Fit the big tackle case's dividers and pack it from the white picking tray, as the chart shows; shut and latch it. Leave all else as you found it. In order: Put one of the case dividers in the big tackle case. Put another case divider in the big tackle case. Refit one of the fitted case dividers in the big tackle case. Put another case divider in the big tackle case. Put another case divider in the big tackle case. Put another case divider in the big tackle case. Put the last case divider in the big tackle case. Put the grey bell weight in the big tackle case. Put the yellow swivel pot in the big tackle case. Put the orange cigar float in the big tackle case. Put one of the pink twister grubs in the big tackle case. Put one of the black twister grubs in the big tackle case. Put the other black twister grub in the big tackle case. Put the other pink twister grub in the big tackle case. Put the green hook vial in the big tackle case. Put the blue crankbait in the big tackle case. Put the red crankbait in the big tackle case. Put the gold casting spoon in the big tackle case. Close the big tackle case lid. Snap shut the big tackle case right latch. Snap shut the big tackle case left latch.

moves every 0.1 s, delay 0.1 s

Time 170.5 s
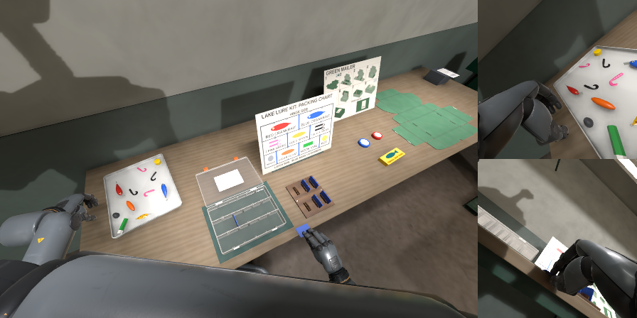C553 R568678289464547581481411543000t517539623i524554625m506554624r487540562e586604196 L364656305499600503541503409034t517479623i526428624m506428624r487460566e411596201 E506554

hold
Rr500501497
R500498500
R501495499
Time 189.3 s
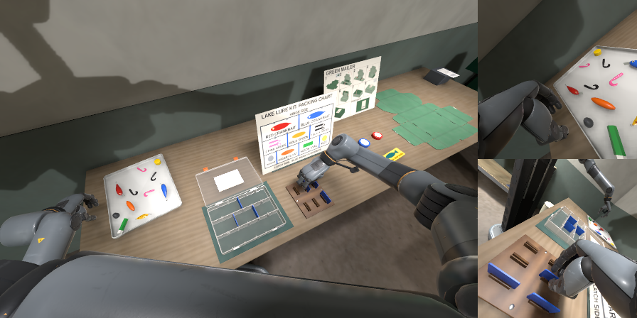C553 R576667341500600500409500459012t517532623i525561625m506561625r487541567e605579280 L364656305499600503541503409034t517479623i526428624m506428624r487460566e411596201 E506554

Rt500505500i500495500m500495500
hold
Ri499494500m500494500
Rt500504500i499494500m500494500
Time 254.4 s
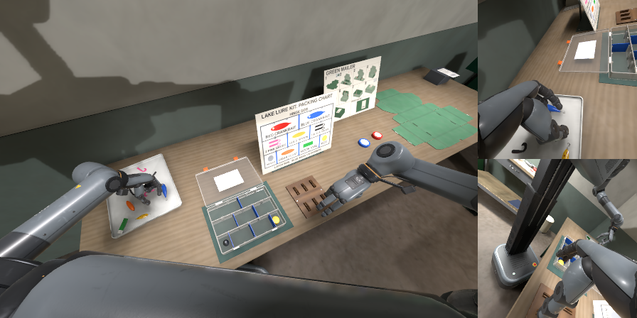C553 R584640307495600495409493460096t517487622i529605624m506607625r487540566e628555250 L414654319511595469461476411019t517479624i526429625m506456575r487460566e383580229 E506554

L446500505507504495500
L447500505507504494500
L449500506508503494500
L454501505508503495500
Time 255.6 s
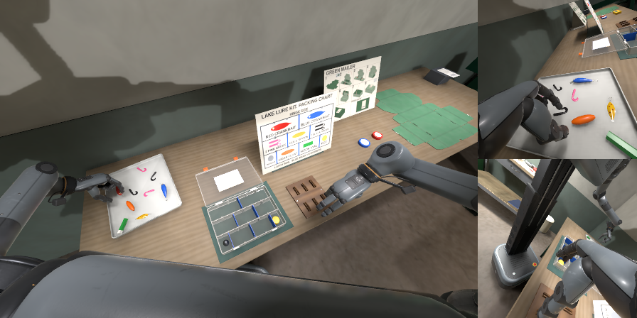C553 R584640307495600495409493460096t517487622i529605624m506607625r487540566e628555250 L374661324523596486452498412019t517479624i526429625m506456575r487460566e384585236 E506554

hold
hold
hold
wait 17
L508506496t500499500i500502500
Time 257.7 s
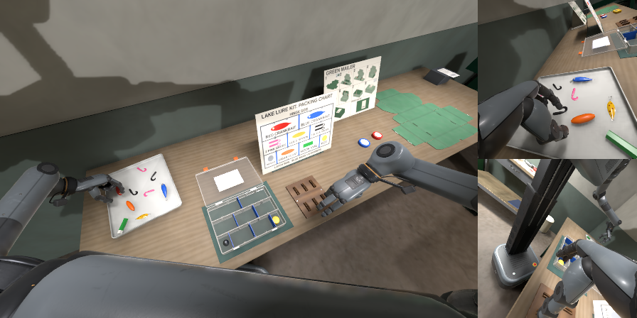C553 R584640307495600495409493460096t517487622i529605624m506607625r487540566e628555250 L374662324522596486452498412019t517479624i526429625m506456575r487460566e384585236 E506554

L516512492t500495499i500506499m500500499r500500499
L520516489500499500500t500498500i500501500m500499500r500500501
L520518489m500500501
L514520492500499500500m500500501r500500501
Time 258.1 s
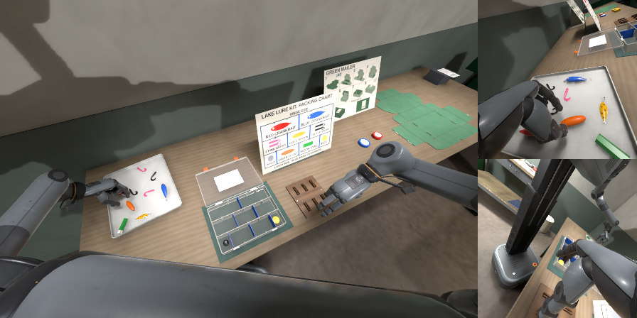C553 R584640307495600495409493460096t517487622i529605624m506607625r487540566e628555250 L380667320522596486453498412015t517476623i525432625m506456574r487460567e386587233 E506554

L508520496
L503517499
L501513500
hold
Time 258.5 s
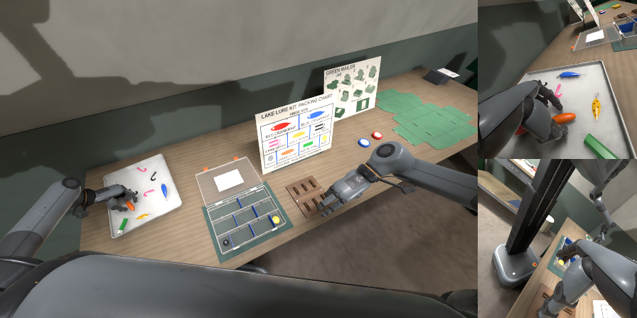C553 R584640307495600495409493459096t517487622i529605624m506607625r487540566e628554250 L383675319523596486453498412017t517477624i526431625m506456575r487460567e388590232 E506554

hold
L500503499
Lt499500500
hold
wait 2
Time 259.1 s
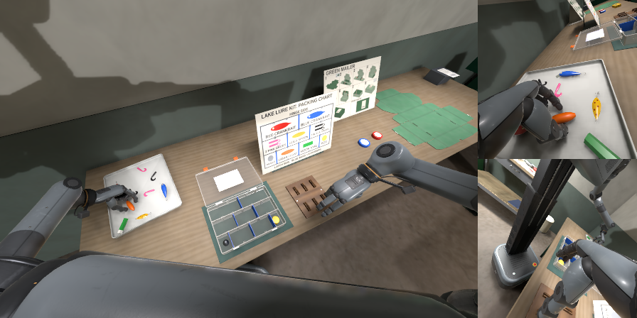C553 R584640307495600495409493460096t517487622i529605624m506607625r487540566e627555250 L383675319522596486453498412017t517477624i526431625m506456575r487460567e388591232 E506554

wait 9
Lt498499500
hold
hold
hold
Lt499497500i500503500
L500502500t500495500i500506500
Li499506500
Lt500494500i499506500
Lt500494500i500506500
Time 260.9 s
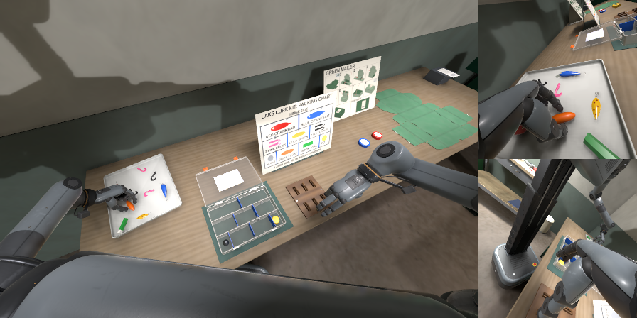C553 R584640307495600495409493460096t517487622i529605624m506607625r487540566e628555250 L383675319522596485453497412013t517475624i525436625m506456575r487460567e388591232 E506554

Lt500494500i500506500
Lt500493499i500507499
Lt500495499i500504499
Lt500492497i499506497m500500498r500500498
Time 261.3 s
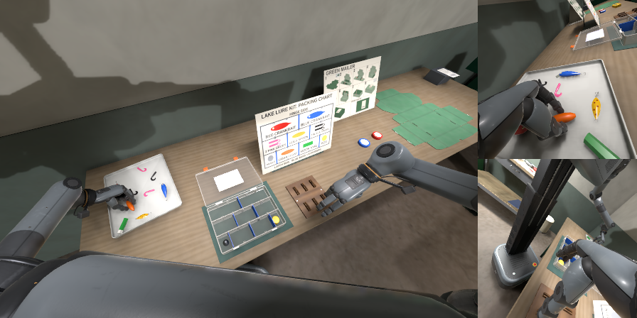C553 R584640307495600495409493459096t517487622i529605624m506607625r487540566e627555250 L383675319522596486453497412008t517473625i525441626m506456575r487460567e388591232 E506554

Lt500491497i499507497m500500497r500500497
Lt500490498i499508498m500500497r500500497
Lm500500497r500500497
Lm500500497r500500497
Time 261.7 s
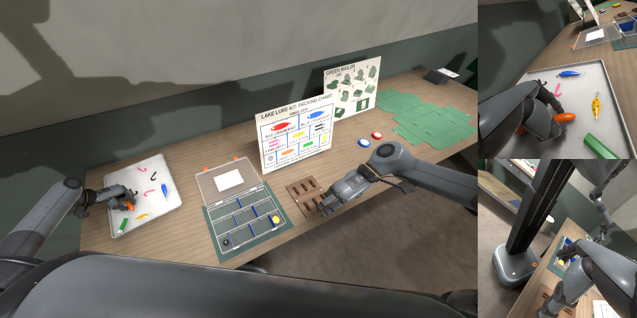C553 R584640307495600495409493460096t517487622i529605624m506607625r487540566e628555250 L383675319522596486453497412006t517472624i524442625m506456573r487460564e388591232 E506554

hold
Lt501490498m500500497r500500497
hold
Lm500500497r500499497
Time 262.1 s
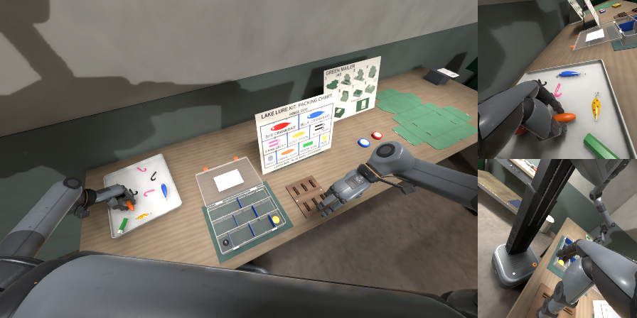C553 R584640307495600495409493459096t517487622i529605624m506607625r487540566e627555250 L383675319522596486453498412006t517472624i524442626m506456569r487459561e388591232 E506554

hold
hold
Li499508497m500499498r500499499
hold
hold
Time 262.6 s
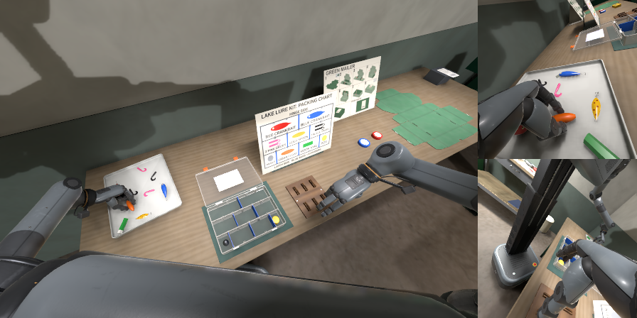C553 R584640307495600495409493459096t517487622i529605624m506607625r487540566e627555250 L383675319522596486453498412007t517472624i524442626m506455566r487458558e388591232 E506554

hold
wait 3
L500498500
L500493499
L500483500t502492498i499507497
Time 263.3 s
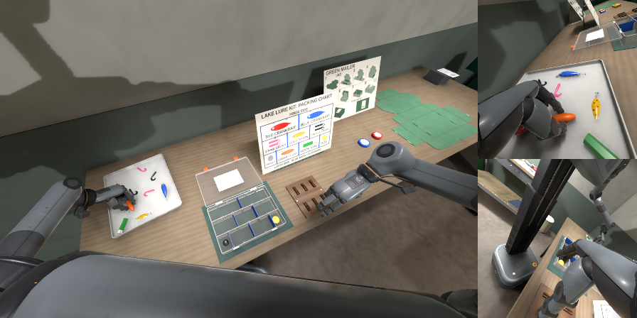C553 R584640307495600495409493459096t517487622i529605624m506607625r487540566e628555250 L383675319522596486453498412006t516471624i524442626m506455565r487458558e388590232 E506554

L502473499501501500500t503494499i500506498m500501501r500500501
L509465496504503499500m500501502r500501502
L519464493507506498500m500501503e497486477
L534473490510510497500r500501502e503492475
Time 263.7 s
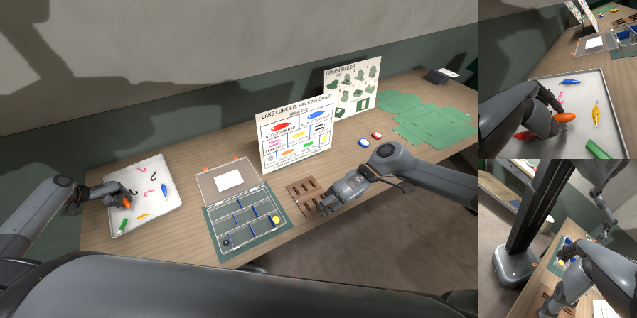C553 R585640307495600495409493460096t517487622i529605624m506607625r487540566e628554250 L385664318522597488452500412006t517471624i525441625m506456566r487458559e387586227 E506554

L546485487511512496500e509500475
L552494485510512495500t501492498i499508497
L553498485509512495500m500500499r500499499
L552500486509513495500t501491498i499509497
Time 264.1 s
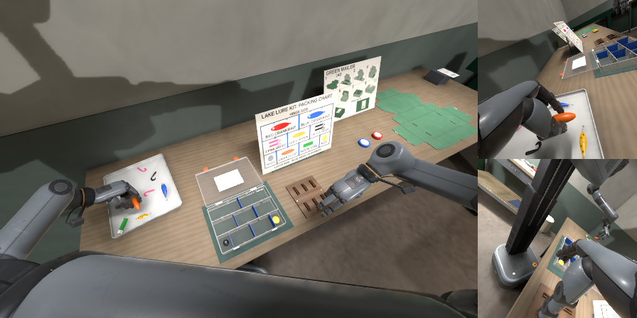C553 R584640307495600495409493459096t517487622i529605624m506607625r487540566e628555250 L403656314526597498439515422006t517471624i525441625m506456568r487459560e389585216 E506554

L553500486508514496500t502492498i499508497m500499498
L553500486506514497500t502494499i499506498m500499500
L553499486505514497500m500500501r500501501
L553499487505514498500
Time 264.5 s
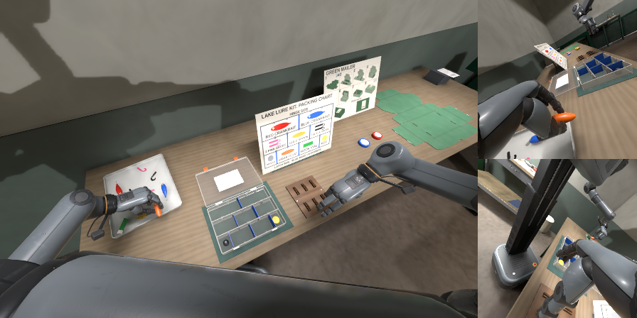C553 R584640307495600495409493459096t517487622i529605624m506607625r487540566e628555250 L426656308531595504426527438006t517471624i525442625m506455566r487458559e394588211 E506554

L553499487504514500500e500502503
L553499487502514502500
L552499487502514503500
L553499487502515504500
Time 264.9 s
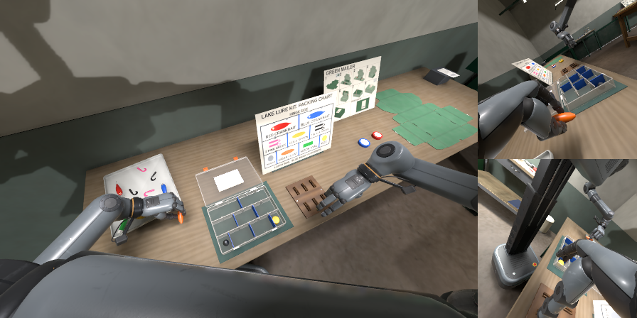C553 R584640307495600495409494459096t517487622i529605624m506607625r487540566e628555250 L449656302532595502415530456006t517472624i525442625m506456568r487459560e395589212 E506554

L553498487501515505500
L554498487501515507500
L554498487502514508500t502492498e510521524
L553498487502514509500i499508498e517526525
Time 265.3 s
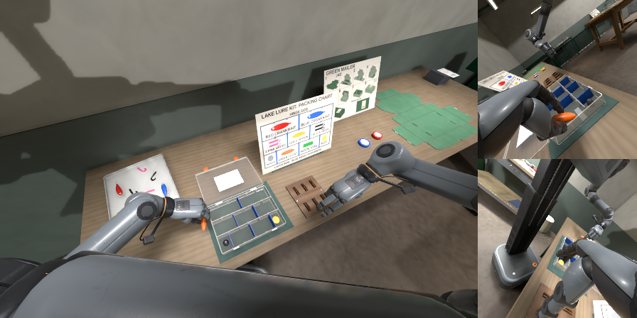C553 R584640307495600495409494459096t517487622i529605624m506607625r487540566e628555250 L472656296524597498405523478006t517472624i525442625m506456568r487459560e395594220 E506554

L552498487502514510500t502491498i499508497m500500499r500499499e522528527
L548499488503513509500i499509497e524526528
L542501490503511508500m500500498r500499498e525523525
L532506492502507505500
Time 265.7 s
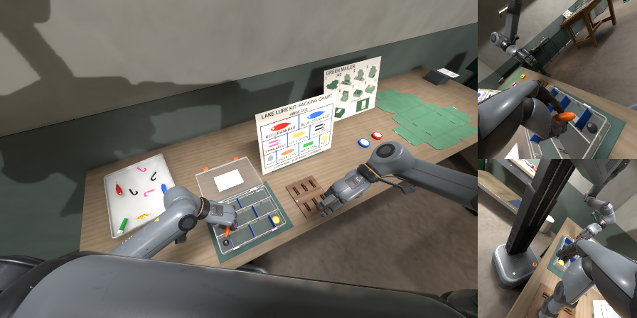C553 R584640307495600495409494459096t517487622i529605624m506607625r487540566e628555250 L493655291510599497400510499006t517471624i525441625m506456567r487458560e403605232 E506554

L523509494501503502500
L512510497t501493499i499507498
L504510499500500500500t501494499i499506498m500500501r500501501
L500509499m500500502r500501502
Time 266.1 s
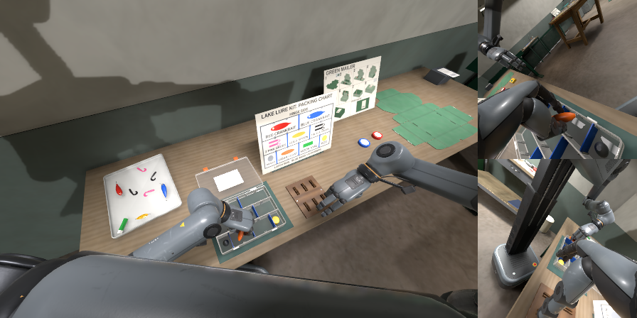C553 R584640307495600495409493459096t517487622i529605624m506607625r487540566e627555250 L504658289504600499400504505006t517471624i525441625m506456566r487458558e410611237 E506554

L499506500
L499504500m500500502
hold
L500500500
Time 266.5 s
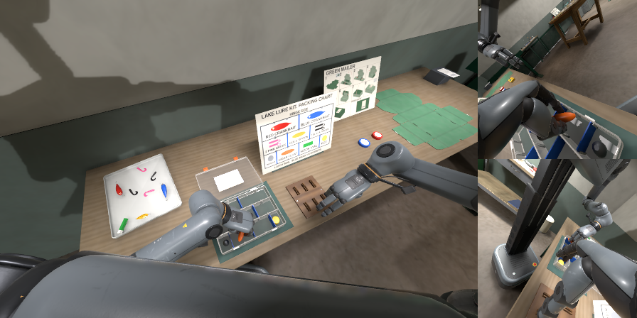C553 R584640307495600495409493460096t517487622i529605624m506607625r487540566e628555250 L504661288504600499400504505006t517471624i525441625m506456568r487459560e411611237 E506554

hold
hold
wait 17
L500511499
L499521498500499500500
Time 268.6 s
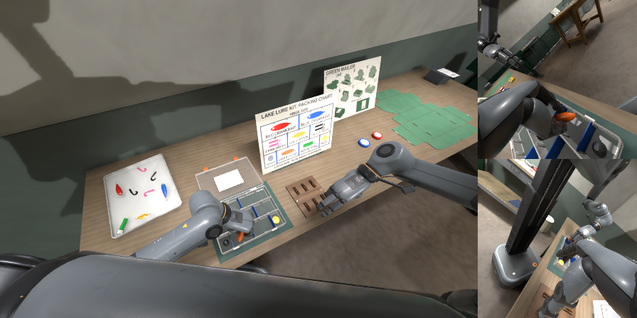C553 R584640307495600495409493460096t517487622i529605624m506607625r487540566e628555250 L504662288504600499400505505006t517471624i525441625m506456568r487459560e411611237 E506554

L499523497
L499519498t502495499i500505499r500500501
L499513499t501498500i500502500r500500501
L500506499t500501500i500499500r500500499
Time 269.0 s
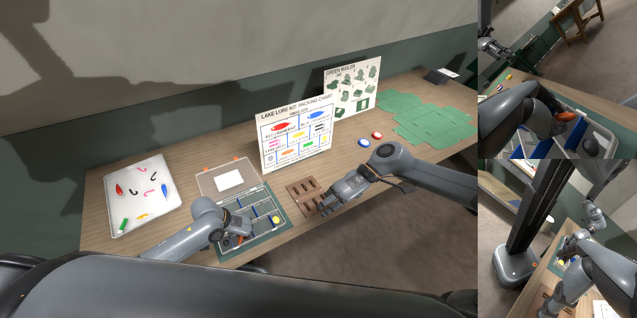C553 R584640307495600495409493460096t517487622i529605624m506607625r487540566e628555250 L503671287504600498400504504006t517471624i525441626m506456568r487459561e411611236 E506554

L500502500r500500499
Lt500502500i500498500
L500500500t500503500i500498500
Lt500505499i501493499m500500501r500500501
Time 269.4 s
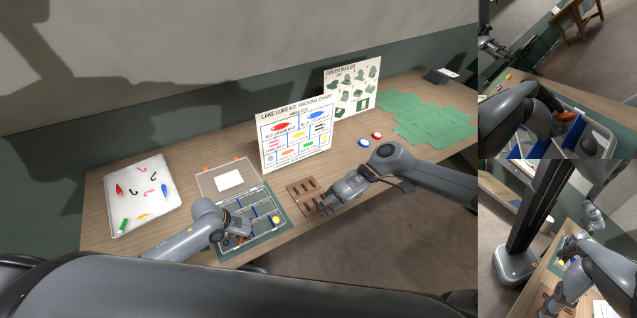C553 R584640307495600495409493460096t517487622i529605624m506607625r487540566e628555250 L503672287504600499400504504009t517473624i525439626m506456568r487459560e411611236 E506554

Lt500503499m500500504r500501504
Lt500499499m500500505r500501505
Lt500498500m500500504r500501505
Lt500498500m500500503r500500503
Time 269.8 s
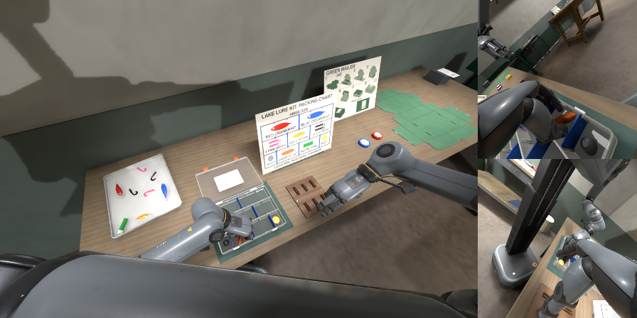C553 R585640307495600495409493460096t517487622i529605624m506607625r487540566e628554250 L503672287504600499400504504014t517476623i525435624m506456573r487460564e411611236 E506554

Li500497501
Li500496501
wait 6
Li500496500
hold
Li500496501
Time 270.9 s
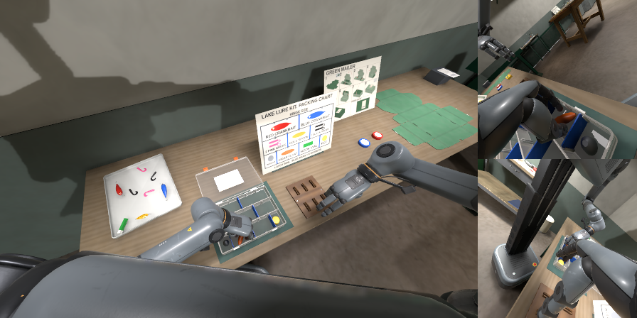C553 R584640307495600495409493460096t517487622i529605624m506607625r487540566e628555250 L503672288504600499400504504013t517475623i525434625m506456575r487460566e411611236 E506554

hold
hold
Li500498500
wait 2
Li500498500
hold
Li500498500
L500499499
L500494499
L500487499i500499501
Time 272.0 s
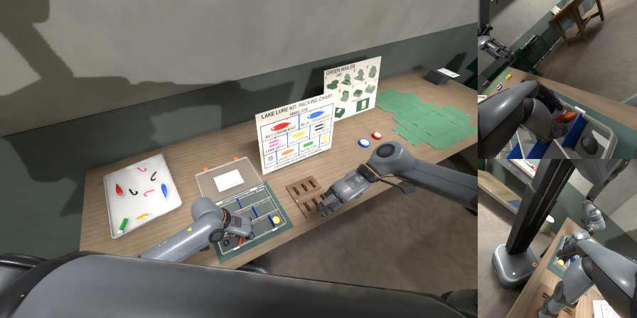C553 R584640307495600495409493460096t517487622i529605624m506607625r487540566e628555250 L503671288504600499400504504014t517474623i525432625m506456575r487460566e411611236 E506554

L499477499e498498497
L495469501500499501500t500498500i500503500e496497496
L484466506500493504500i500504499e493495493
L473470511500486507500t500494499i499507498m500500498r500500499e492494489
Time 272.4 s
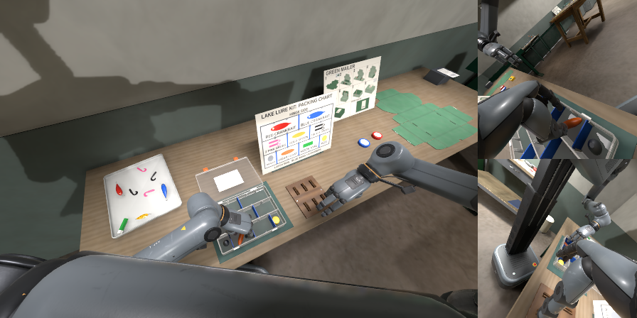C553 R584641307495600495409493460096t517487622i529605624m506607625r487540566e628555250 L502661288504600499400504503013t517474623i525433625m506456575r487460566e410610235 E506554

L465481514498479511500t499500500i500501500m500500501r500500501e496495484
L460492516497474513500t500498499i500503499m500500499r500500499e501497483
L458498518496472514500t501496499i500505499m500500497r500500497e504499485
L458500518495471513500t500501500i500499500m500500501r500500501
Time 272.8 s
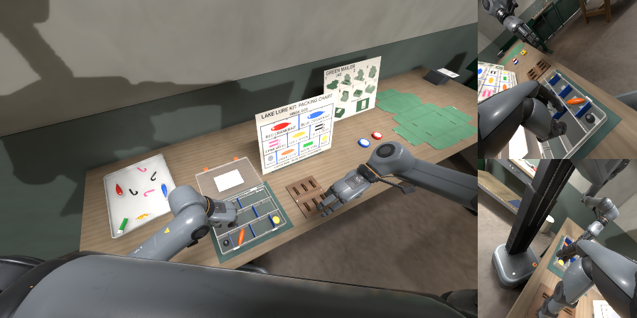C553 R584640307495600495409493460096t517487622i529605624m506607625r487540566e628554250 L486654294489599494405487471008t517471623i525437624m506456574r487460566e408608229 E506554

L456500519494470511500t500498500i500501500m500500501r500500501
L454500520494469509500t499502501i500497501m500500502r500500502
L453500520494469507500t500500501i500501500
L451500519495469505500t501496499i500505499m500500497r500500498
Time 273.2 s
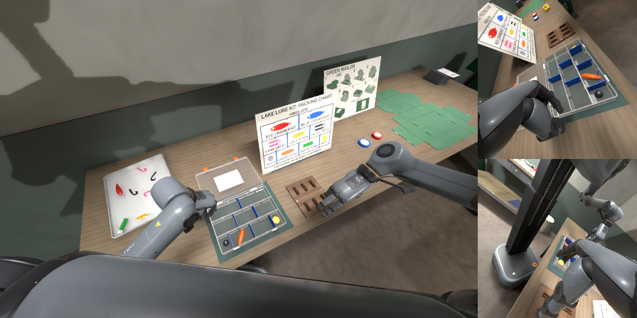C553 R584640307495600495409493460096t517487622i529605624m506607625r487540566e628555250 L467653302480596478430471435007t517470623i525438624m506456574r487460566e410608224 E506554

L451499519496469503500t500500501i500499500m500500501r500500501
L450499519498468502500t500501500i500498501m500500501r500500501
L450500519501468500500
L450500518504468499500t500501500
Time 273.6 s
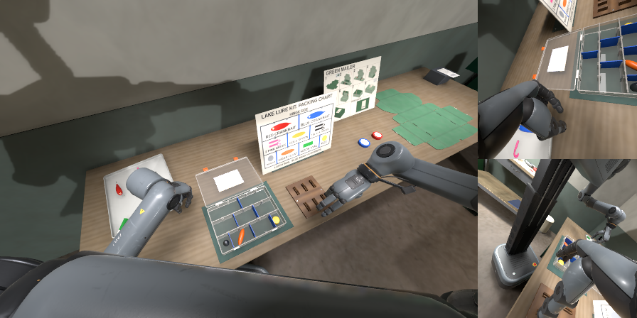C553 R584640307495600495409493460096t517487622i529605624m506607625r487540566e628555250 L446653309490594466467465412006t517470624i525437625m506456575r487460567e413609222 E506554

L451499517506469499500e516504489
L451499516508469500500
L453499515511470502500
L455499515512470503500
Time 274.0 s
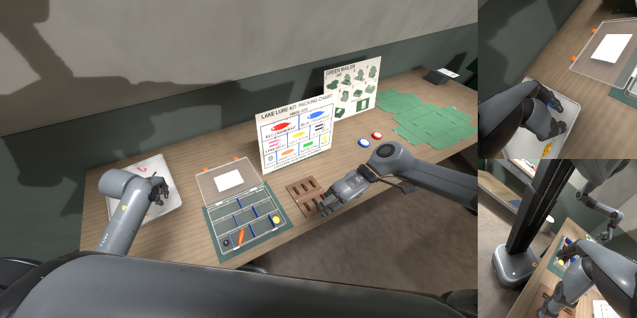C553 R584640307495600495409493460096t517487622i529605624m506607625r487540566e628555250 L426652317506597475510474404007t517470624i525437625m506456575r487460567e419610218 E506554

L456500515513470504500
L457500514514471506500
L459501513513472508500e509503500
L462502513512475508500e505503504
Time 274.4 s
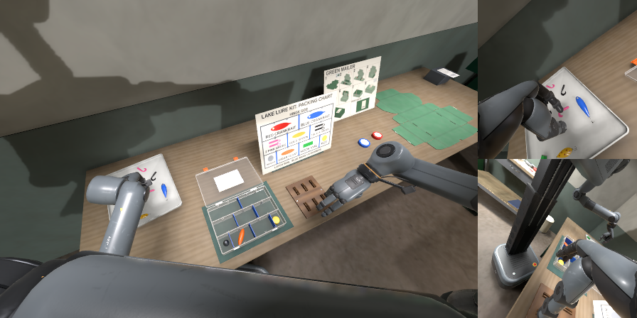C553 R584640307495600495409493460096t517487622i529605624m506607625r487540566e628555250 L407652323506600496551493414007t517470624i525437625m506456575r487460567e427612216 E506554

L469506512509482506500e506505508
L477510509505490504500e505504508
L488512505502496503500e499501504
L496513502e496499500
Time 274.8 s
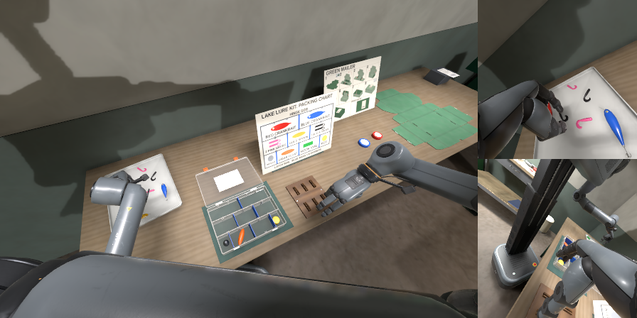C553 R584640307495600495409494460096t517487622i529605624m506607625r487540566e628555250 L395655328498600507569506428007t517470624i525437625m506456575r487460567e429614218 E506554

L500511501e497499499
L500508500
hold
hold
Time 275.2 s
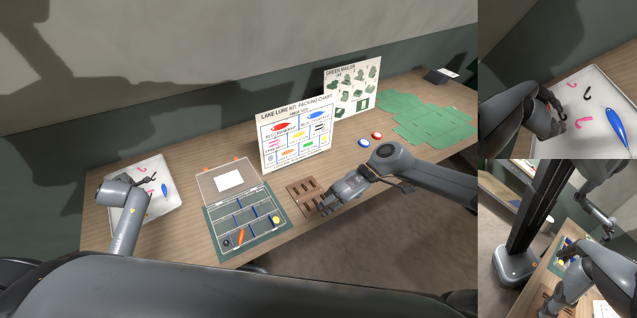C553 R584640307495600495409493460096t517487622i529605624m506607625r487540566e628555250 L394659328497600507569507428007t517470624i525437625m506456575r487460567e427613219 E506554

hold
hold
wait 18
L505508505t500499500i500501500
L510516511500501500500t500497499i499504499r500500499
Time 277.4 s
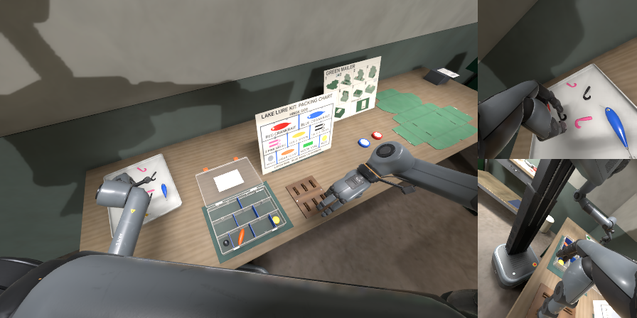C553 R584640307495600495409493460096t517487622i529605624m506607625r487540566e628555250 L394659328497600507569507428007t517470624i525437625m506456575r487460567e428613219 E506554

L513521515500502500500t500499500i500501500r500500499
L512523515500502500500r500500499
L509523511r500500501e497502509
L505522506r500500501e494500506
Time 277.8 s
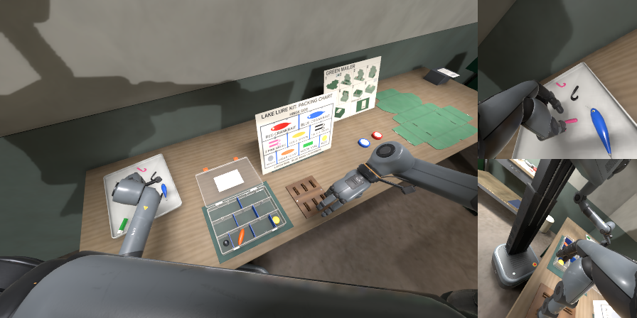C553 R584641307495600495409493460096t517487622i529605624m506607625r487540566e628555250 L400669334497600507567507426005t517469623i525439625m506456575r487460566e430616223 E506554

L501517502e494499503
L501512500e495499501
L500507500
hold
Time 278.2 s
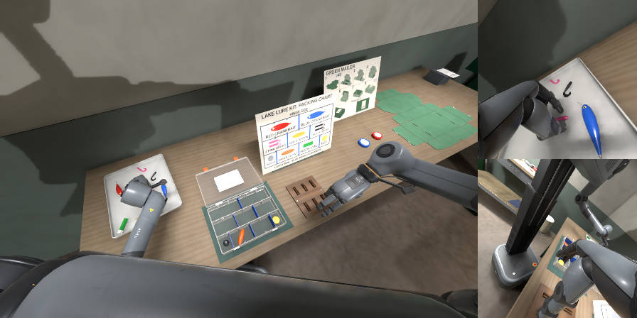C553 R584640307495600495409494460096t517487622i529605624m506607625r487540566e628555250 L401675335497600507567507426006t516469623i525438625m506456575r487460567e427615226 E506554

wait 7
Lt501500501
hold
hold
hold
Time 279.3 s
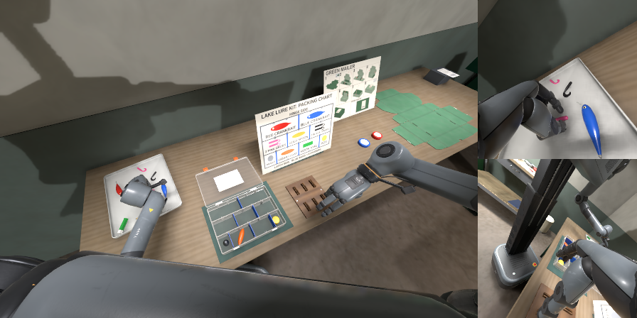C553 R584641307495600495409493459096t517487622i529605624m506607625r487540566e627555250 L400675336497600507567507426005t517469624i525438625m506456575r487460567e427615226 E506554

Lt501500500
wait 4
L500503500t501500499
L500502500t501496500i500503500
Lt500494500i499505500
Lt500495500i499505500
Lt500497499i500503499r500500499
Lt500496499i499504499m500500498r500500498
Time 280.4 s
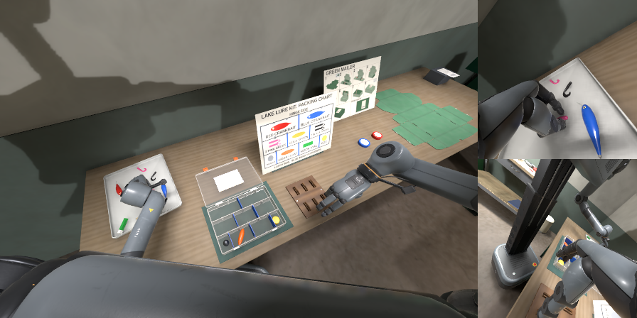C553 R584640307495600495409493460096t517487622i529605624m506607625r487540566e628555250 L400675335497600507567507426000t517465624i524442625m506456575r487460567e427615226 E506554

Lt500498500i500501500m500500501r500500499
Lt500498499i500502499m500500499
Lt501497499i500503499m500500498r500500499
Li500504499r500500498
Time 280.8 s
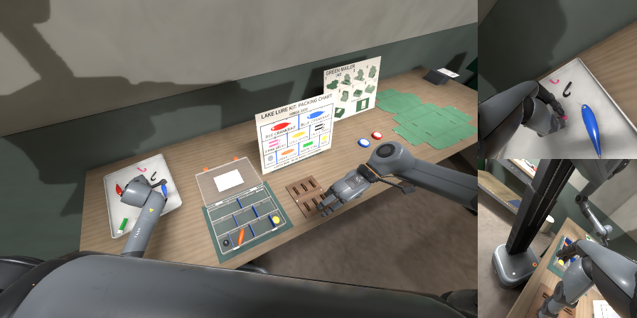C553 R584640307495600495409493460096t517487622i529605624m506607625r487540566e628555250 L401675335497600507567507426000t517464624i524444625m506456575r487460566e427615226 E506554

Lm500500497
Lr500500498
hold
Lm500500499
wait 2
